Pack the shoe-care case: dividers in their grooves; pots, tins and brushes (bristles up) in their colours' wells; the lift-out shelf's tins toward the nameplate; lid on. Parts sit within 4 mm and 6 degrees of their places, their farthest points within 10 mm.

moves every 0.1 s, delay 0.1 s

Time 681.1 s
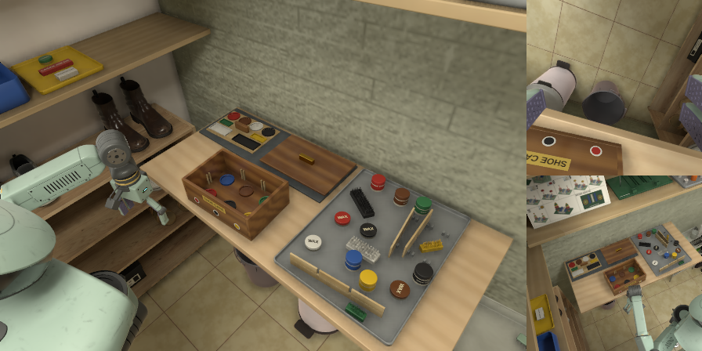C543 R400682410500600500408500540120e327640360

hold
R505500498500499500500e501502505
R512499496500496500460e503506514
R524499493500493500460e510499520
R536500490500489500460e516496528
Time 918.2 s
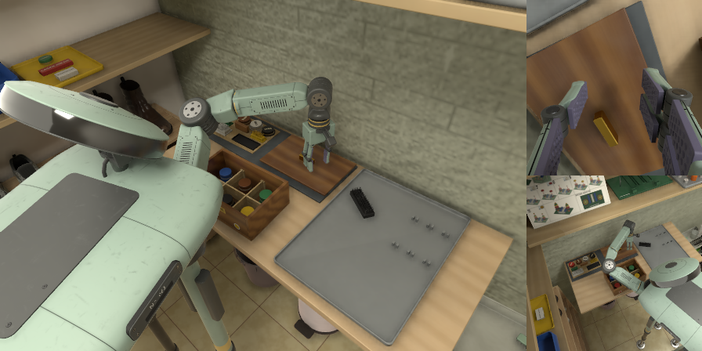C543 R528688462499600500407499462052e437644471

R540500463500506499500
R540499463500506499500
R541499462500506500500
R540501463500506500500
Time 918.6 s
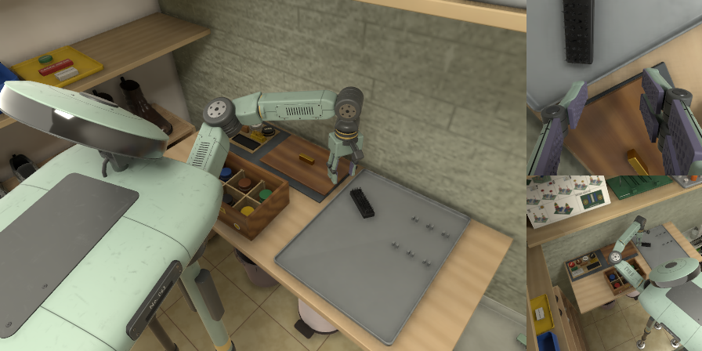C543 R545688447500600500404500471052e456643467

R535507468500505499500
R524518478500503499500
R514522487500502499500
R506518495
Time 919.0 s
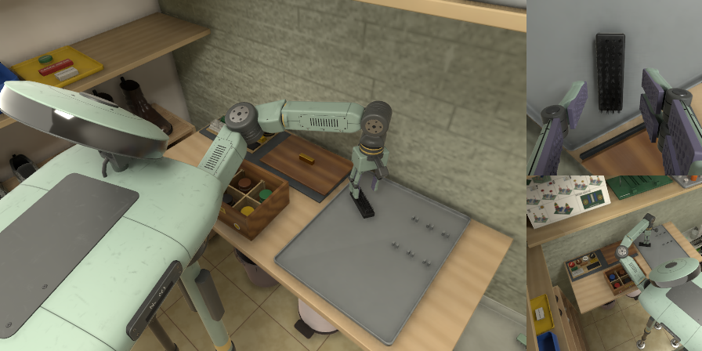C543 R558693435499600500403499477052e472645460

R501510499
hold
hold
hold
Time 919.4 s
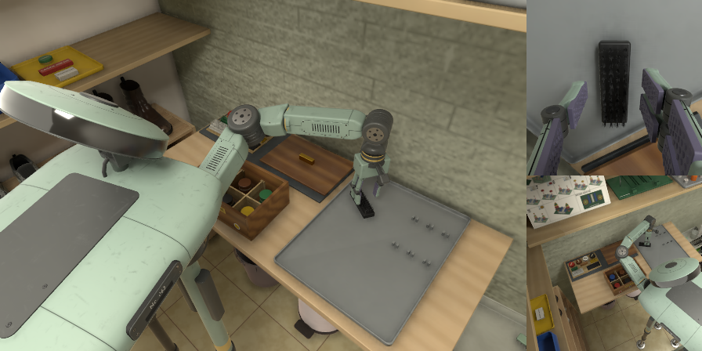C543 R559696434500600500403500477052e473647461

R500506500
R500513500
R499520501
R499522501
R500519499
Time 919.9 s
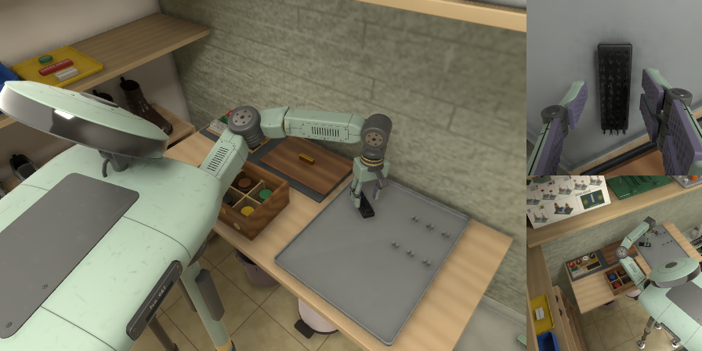C543 R559701434500600500403500477052e473649462

R500513499
R500507500
hold
hold
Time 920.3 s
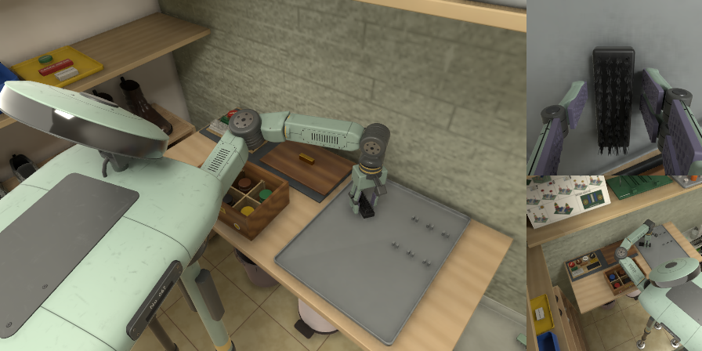C543 R559707434500600500403500477052e473652463

R500500500499500500473
hold
R500500500
hold
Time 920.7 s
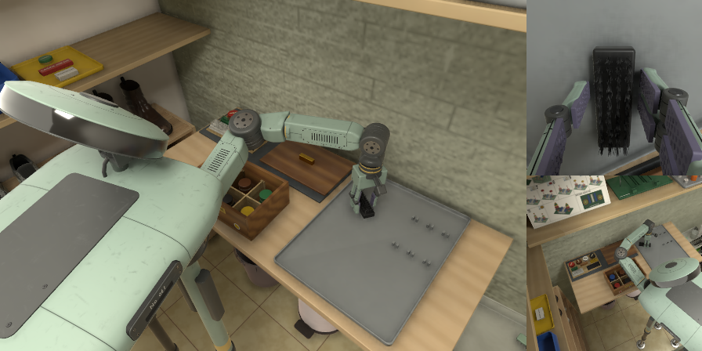C543 R559708434500600499403500477044e473652463

hold
hold
hold
hold
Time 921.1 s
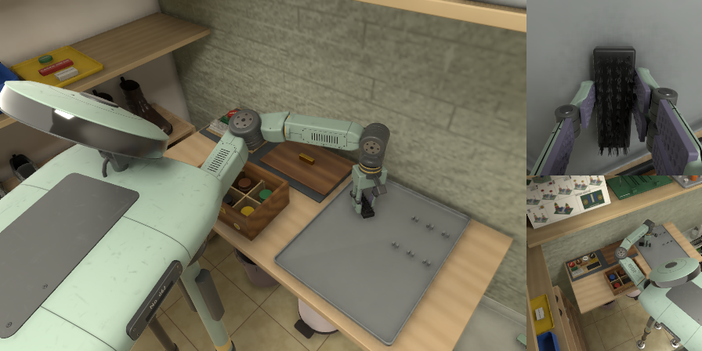C543 R559708434500600499403500477035e473652463

hold
hold
R500497500
R499492501
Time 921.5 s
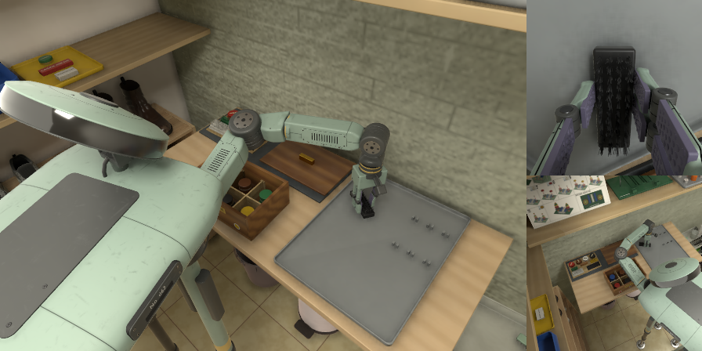C543 R559707434500600499403500477035e473652463

R493484507500499500500
R484477515500497500500
R473477525500495500500
R465480533500493500500
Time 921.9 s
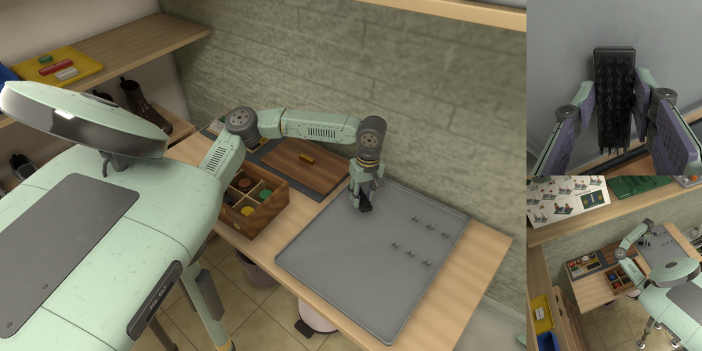C543 R556701437500600499403500475035e469649464

R461485538500492501500
R459488539500492501500
R459491538500492501500
R459493538500492501500
